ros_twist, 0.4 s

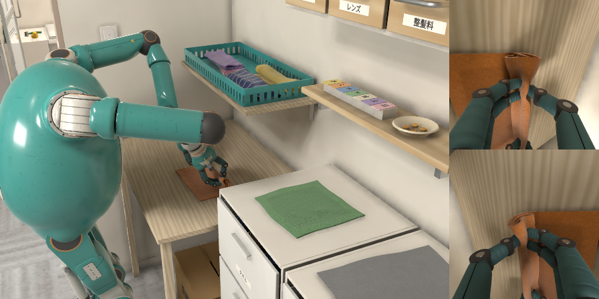R 467 -57 46, 50 2 -87, -87 1 -50, 6, tips 0 -13 144, 12 11 145, -12 10 145. L 464 98 46, 49 -3 -87, 87 0 49, 5, tips 0 11 144, 12 -11 145, -12 -11 145. Base. Camera -68 -1414 868, 34 83 -43, 92 -39 -3

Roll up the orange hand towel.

right_twist: {linear: {x: 0.009, y: 0.001, z: 0.015}, angular: {x: 0.00, y: -0.58, z: 0.00}}
right_gripper: {position: 0.000}
right_thumb: {thumb_x: 0.000, thumb_y: 0.000, thumb_z: 0.000}
right_index: {index_x: 0.000, index_y: 0.000, index_z: 0.000}
right_middle: {middle_x: 0.000, middle_y: 0.000, middle_z: 0.000}
left_twist: {linear: {x: 0.009, y: 0.000, z: 0.015}, angular: {x: -0.01, y: -0.58, z: 0.01}}
left_gripper: {position: 0.000}
left_thumb: {thumb_x: 0.000, thumb_y: 0.000, thumb_z: 0.000}
left_index: {index_x: 0.000, index_y: 0.000, index_z: 0.000}
left_middle: {middle_x: 0.000, middle_y: 0.000, middle_z: 0.000}
cmd_vel: {linear: {x: 0.000, y: 0.000}, angular: {z: 0.000}}
